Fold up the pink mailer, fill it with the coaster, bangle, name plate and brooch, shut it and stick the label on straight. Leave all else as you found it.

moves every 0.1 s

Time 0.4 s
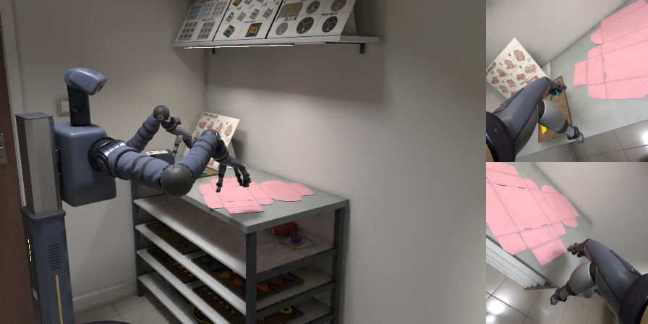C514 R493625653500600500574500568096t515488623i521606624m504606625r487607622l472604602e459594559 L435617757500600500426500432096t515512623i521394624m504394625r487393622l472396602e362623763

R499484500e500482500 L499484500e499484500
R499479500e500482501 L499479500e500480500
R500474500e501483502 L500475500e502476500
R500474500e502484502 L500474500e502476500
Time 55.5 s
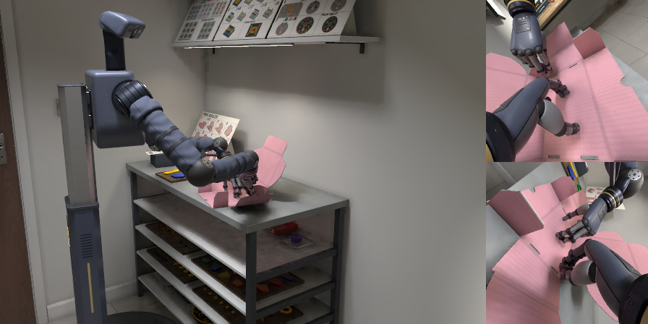C514 R513647694538589524457494590000t514541624i524554626m506553624r490541557l479540552e473597594 L491653720501600500439501580067t514494624i523412625m506412625r490460566l478461560e404605765

R492523496503500492500 Lt501493501m498496502
R496520497503500493500
R498518498502500494500i497489495r500501499l500501499
R500514499501501497500 Lm499496501
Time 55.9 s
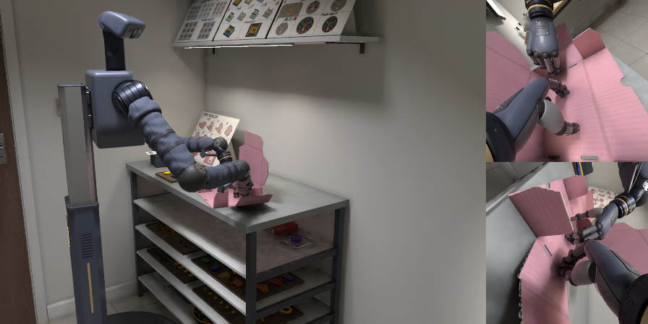C514 R511652693548583528457494590000t514541624i524553625m506553624r490542556l478542551e467600590 L491653720501600500440501580067t514494625i523412625m506412626r490460566l478461560e404605765

Lt502493500
R502510500499500501500
Rt506521491i498490496r500501500 Lm499497501
hold
L501507502
L500499502500500501500i500501500m499498501
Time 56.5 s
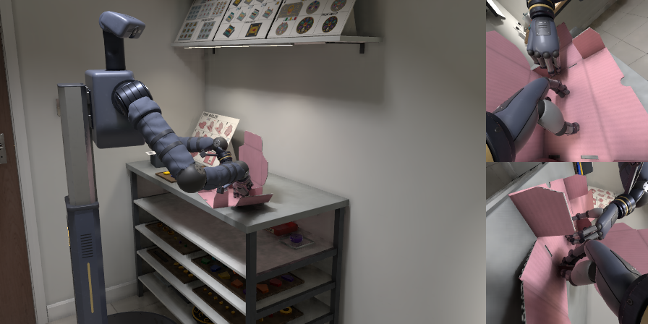C514 R511652693549583528457494590000t514541624i523553625m506553624r490543556l478542551e466601590 L491653720501600500440500580065t514492625i523412625m506412625r490460566l478461560e404605765

L499487502500501499500i500503500m500502500
Rt503521491i498491496 L496473503501502496500t500490499i500508500m501509499r500499498l501500498
L490469507503502493500t500486498i500510500m501512498r500500497l501500497
L485475511504502489500t499502500i500503500m500503500r500500501l501500500
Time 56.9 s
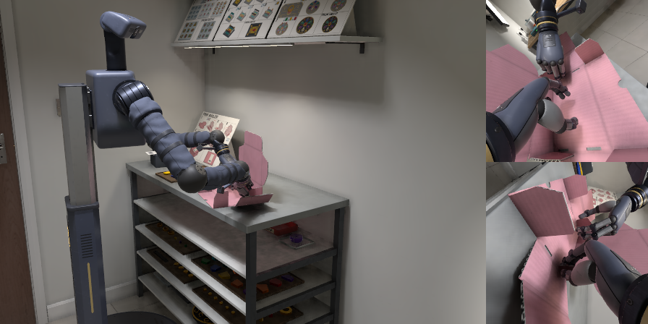C514 R511652693548583529457494590000t514541624i523553625m506553624r490543556l478542551e466601589 L488643722507600503442502581046t516480624i523420625m506419625r490460564l479461558e400603770

L482480512504502486500t500502500i500501500m500501500r500500502
L480482512505502486500i500501500m500500501l500500502
L479484513505502486500t500498500i500505500m500505500
L477486513505502487500t500498500m500505500
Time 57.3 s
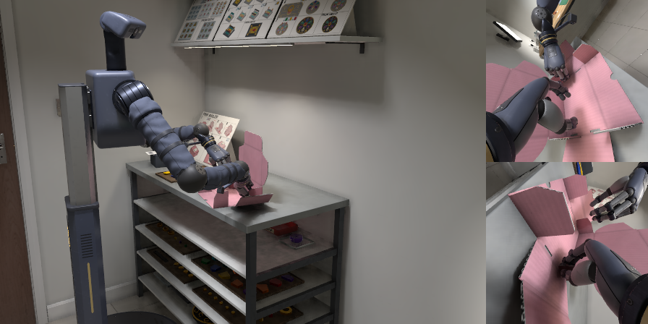C514 R511652693548583529457494590000t514541624i523553625m506553624r490543556l478542551e466601589 L479634727529595510445508583046t515482624i523422625m506421625r490460566l479461560e385602778

L471490513505502490500t500496500i500505500m500505500
L465495513505502493500i500504500m500505500
L468498511504502496500t500501500i501500500m500501500
L476500508503502498500t500495499i500503499m500503499r500500499l500500499
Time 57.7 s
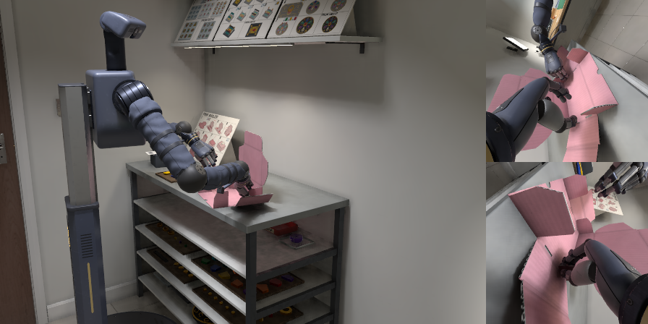C514 R511652693548583528457494590000t514541624i523553625m506553624r490543556l478542551e466601589 L465630733541590516449508586037t515479624i524427625m506427625r490460566l479461560e367597785

L487501504502501499500t500499500i500501500m500502500r499500500l500501500
Lt500494499i499504499m500504499r500500499l500500499
L501501501t501487498i499507499m500507498r500500497l500500498
L502501501t500498500i500501500m500501500r501500500l501500500
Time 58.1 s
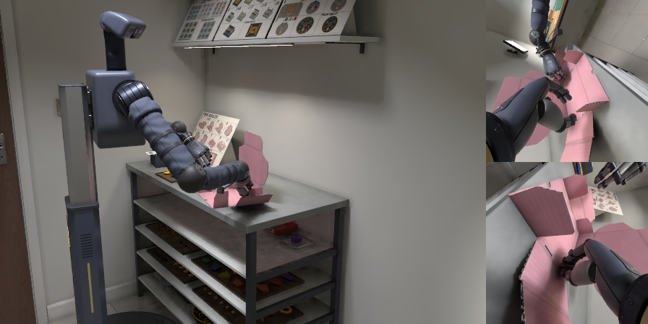C514 R511652693548583529457494590000t514541624i523553625m506553624r490543556l478542551e466601589 L461630734542589517450507586027t516473623i523431624m506431624r490460565l478461558e363595787

Lt499505501i501497501m500498501r500500501l500500501
hold
Ll500500501
L503502501
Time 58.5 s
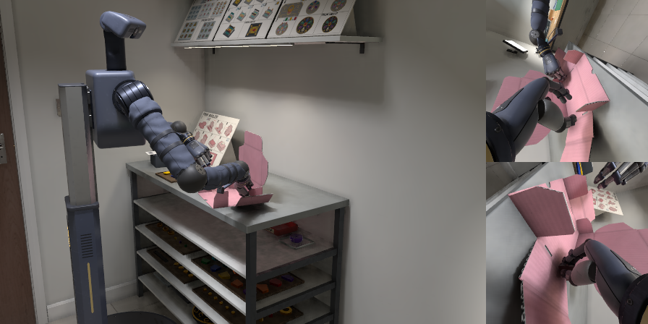C514 R511652693548583528457494590000t514541624i523553625m506553624r490543556l478542551e466601589 L461630734542589517450507586034t515477624i524429625m506429625r490460566l478461559e363595787

hold
L503502501
hold
Rt505521491
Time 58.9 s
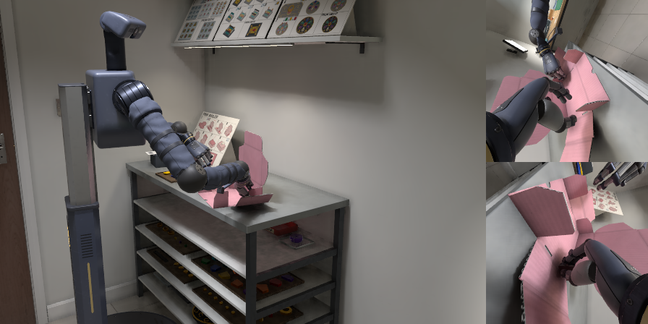C514 R511652693548583528457494590000t514541624i523553625m506553624r490543556l478542551e466601589 L462631734542589517450507586034t515478624i524429625m506429625r490460566l479461560e363596786

L501502501t500498500i500502500m500502500
L501512501t501495500l500500499
L501524500t500498500i500502500l501500500
L502525500t500498500i500502500m500501500
